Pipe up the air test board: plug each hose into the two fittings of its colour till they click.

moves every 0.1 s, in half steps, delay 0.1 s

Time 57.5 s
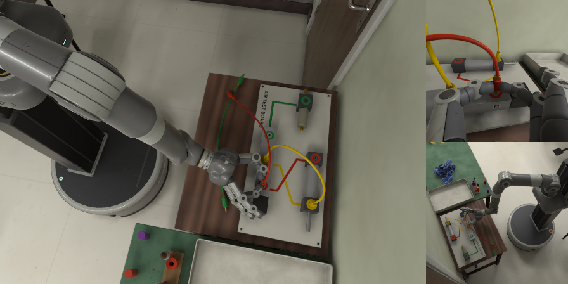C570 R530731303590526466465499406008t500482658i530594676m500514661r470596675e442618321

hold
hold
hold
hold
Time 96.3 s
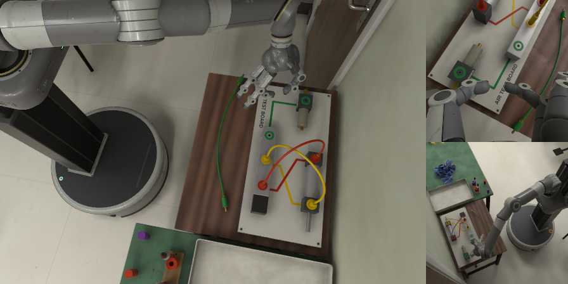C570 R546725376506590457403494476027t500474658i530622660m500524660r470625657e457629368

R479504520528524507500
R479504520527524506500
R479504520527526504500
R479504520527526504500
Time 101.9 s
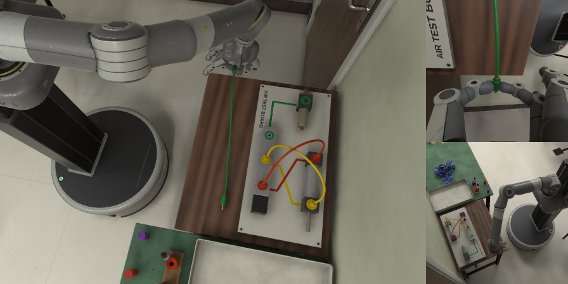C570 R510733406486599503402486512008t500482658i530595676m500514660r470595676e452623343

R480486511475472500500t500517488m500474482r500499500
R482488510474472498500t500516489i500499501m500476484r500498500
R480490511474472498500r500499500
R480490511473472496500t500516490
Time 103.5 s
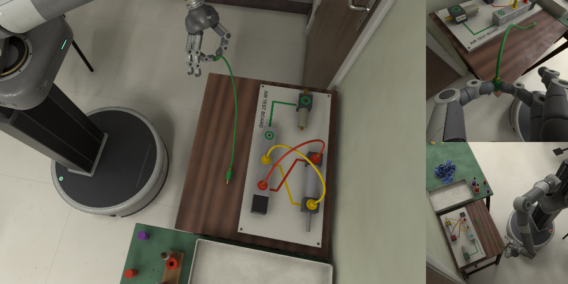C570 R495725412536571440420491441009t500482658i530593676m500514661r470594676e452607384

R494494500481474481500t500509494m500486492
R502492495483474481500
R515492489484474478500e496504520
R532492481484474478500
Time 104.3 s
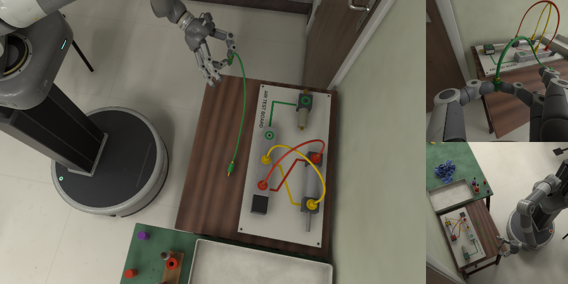C570 R509721405576540449446495416009t500482658i530594676m500514661r470594677e451607392

R598492452499490490500t500514491m500478486e511512452
R598492452499492492500t500516490m500475484e510512454
R600492453500494494500t500518488m500473481e509514453
R600492453m500472480
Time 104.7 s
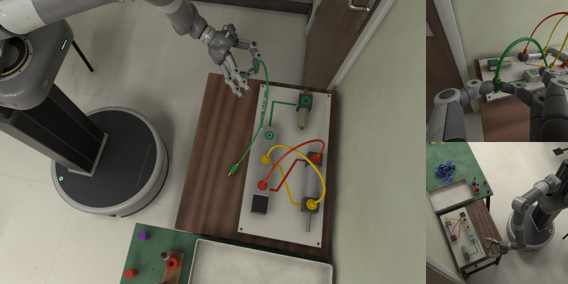C570 R531719395583533454452497412008t500482658i530594676m500514661r470594677e453611382

R600494451502498499500
R598494454502498499500
R595496455504500499500
R589500457
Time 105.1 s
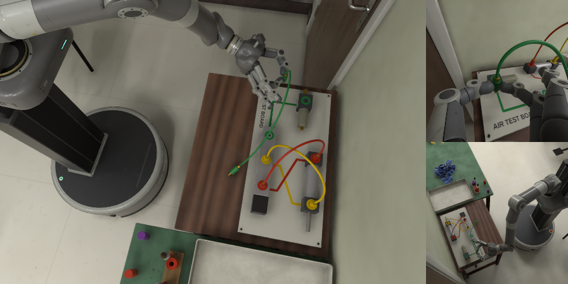C570 R552718385583532455453498412008t500482658i530594676m500514661r470594677e455615375

R576502463
R559504469503500501500
R543506477
R530508483
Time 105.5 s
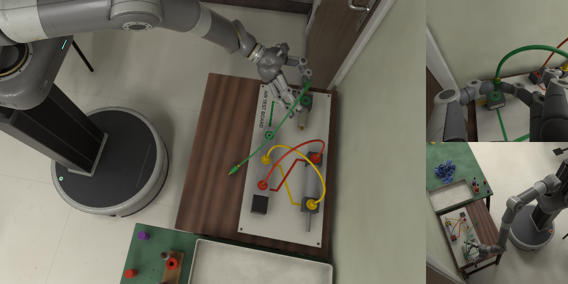C570 R568719378583532455452499412008t500482658i530594676m500514661r470594677e456621373

R516506490
Rt500517488m500474482
Rt500514491i500497501m500478487r500497501
Rt500511493i500494502m500484490r500495502
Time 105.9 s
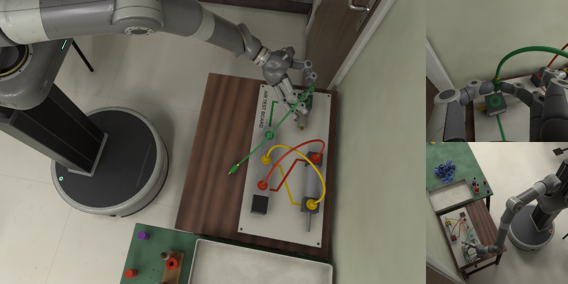C570 R571720376583533455453500412008t500482658i530594676m500514661r470594677e457624372

Rt500509494i500497501m500486492r500496501
Ri500501500r500499500
Rr500502499
hold
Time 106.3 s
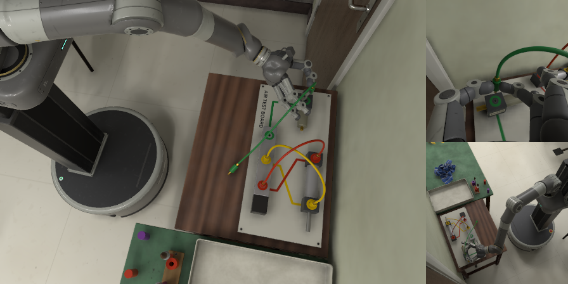C570 R571720376583533455453500412008t500482658i530592677m500514661r470590678e457624372

R500502500i500501499r500503499
R498514501498500501500e501514497
R498530501e503530497
R498534501e503530501
R498532501
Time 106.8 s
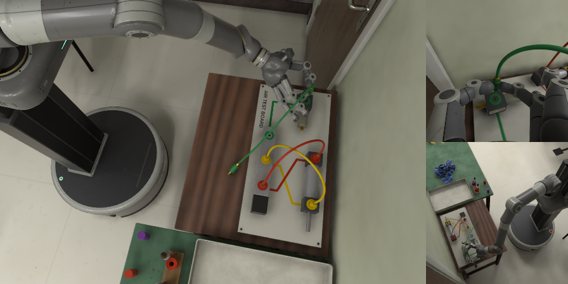C570 R571723376583533455453499412008t500482658i530593677m500514661r470593677e457627372

R500522500
R499518498
R499512498
R500510500
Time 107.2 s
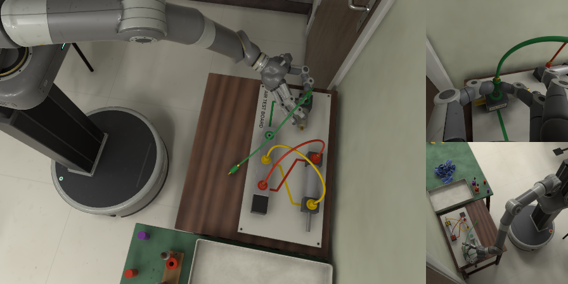C570 R571728376583533455453499412008t500482658i530593676m500514661r470593677e457632373

R500506500
R500506500
R500506500
R500504500
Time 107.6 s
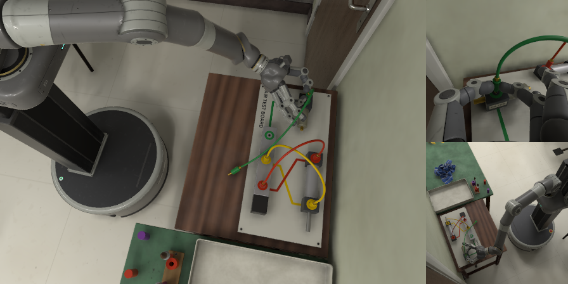C570 R571730376583533455453499412008t500482658i530593676m500514661r470593677e457634373

R500504500
Rt500510494i500501500m500485491r500501500
Rt500509494
Rt500510494
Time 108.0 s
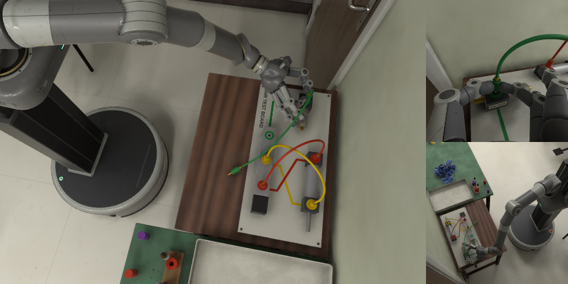C570 R571731376583533455453499412008t500482658i530594676m500514661r470594677e457634373

Rt500509495m500486492
R500504500t500511493m500483490
R498508501t500513492m500481488
R498510501t500514491m500478486
R498512501t500516489m500475483
R498516501t500518488m500473481
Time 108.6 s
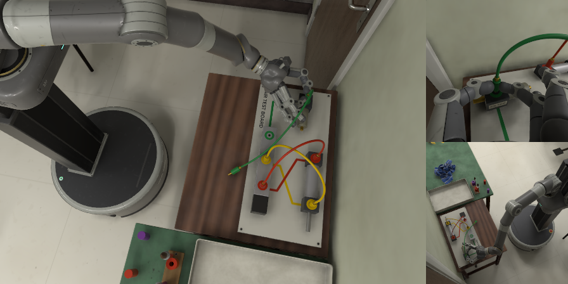C570 R571732376583532455453499412008t500482658i530595676m500514661r470595677e457635373

R498514501m500472480
hold
hold
R498506501t500510494m500484491
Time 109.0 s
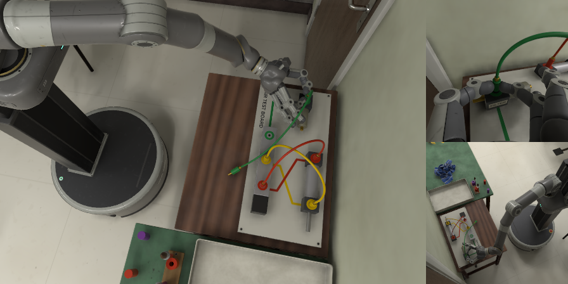C570 R571733376583532455453499412008t500482658i530595676m500514661r470595677e457636373

R498500501t500500499m500499500
Rt500498500m500501500
R500496500t500497500m500503500
R504486499t500495500m500505500
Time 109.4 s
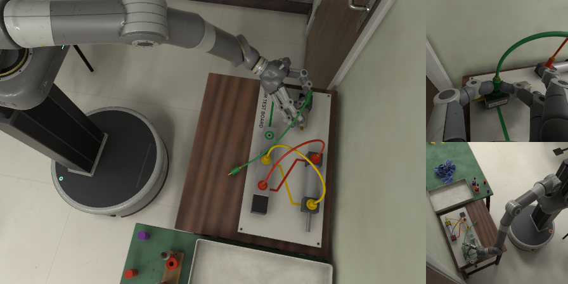C570 R570733376583533455453499412010t500481658i530595676m500514661r470595677e457636373

R509478497t500496500
R513478494m500503500
R513482494t500499500
R509490495i500507497m500501500r500507497
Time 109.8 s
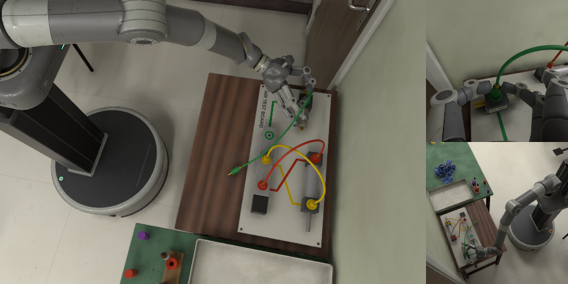C570 R572729375583533455453499412018t500477658i530595676m500519661r470595677e457633373

Rt500501500i500517491m500501499r500517491
Ri500520488m500500499r500521487
Ri500519487r500519487
Rt500504500i500516488m500495500r500516488
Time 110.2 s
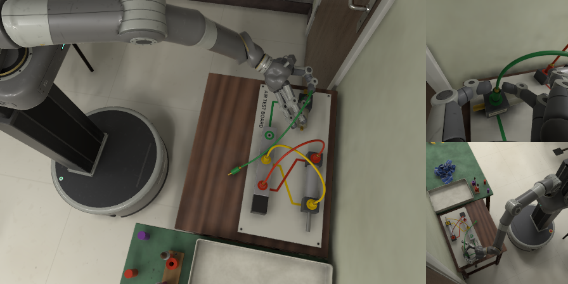C570 R573728375583533455453499412018t500478658i530612667m500519660r470612667e457633372

R498502501t500505500
R496502499m500495500
Rt500504500m500495500
Rt500499500m500499500
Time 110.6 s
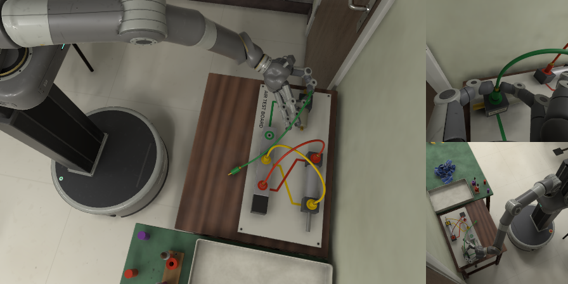C570 R573728375583533455453499412010t500482658i530625657m500515660r470623658e457633372

R502500499t500504497i500498502m500491495r500499500
R502502499t500508495i500493506m500485491r500495504
R502506499t500509494i500491508m500484490r500492506
R500510500t500511495i500491507m500484491r500493505
